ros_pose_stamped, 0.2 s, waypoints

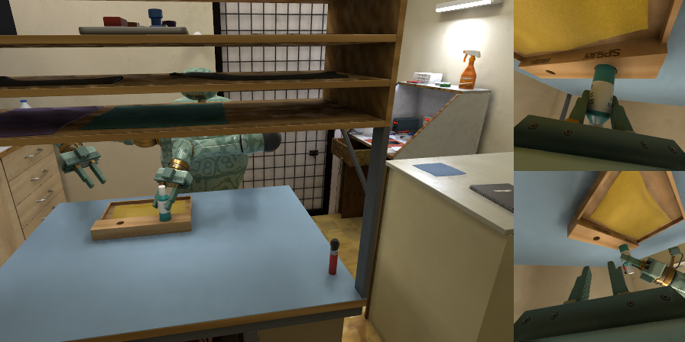R 471 -359 161, 52 55 -65, -72 69 0, 31. L 546 -157 93, 66 -40 -64, 51 86 -1, 35. Base. Camera 1502 -35 544, -92 18 -35, 19 98 -1
right_pose: {position: {x: 0.4712, y: -0.3586, z: 0.1606}, orientation: {x: -0.359, y: 0.836, z: 0.163, w: 0.382}}
right_gripper: {position: 0.0306}
left_pose: {position: {x: 0.5458, y: -0.1573, z: 0.0930}, orientation: {x: 0.240, y: 0.874, z: -0.115, w: 0.407}}
left_gripper: {position: 0.0350}
base: {forward: 0.0000, left: 0.0000, turn_left: 0.000}

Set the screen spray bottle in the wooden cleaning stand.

right_pose: {position: {x: 0.4706, y: -0.3591, z: 0.1606}, orientation: {x: -0.361, y: 0.836, z: 0.162, w: 0.381}}
left_pose: {position: {x: 0.5465, y: -0.1572, z: 0.0864}, orientation: {x: 0.236, y: 0.875, z: -0.114, w: 0.407}}
left_gripper: {position: 0.0251}
base: {forward: 0.0002, left: -0.0006, turn_left: 0.000}
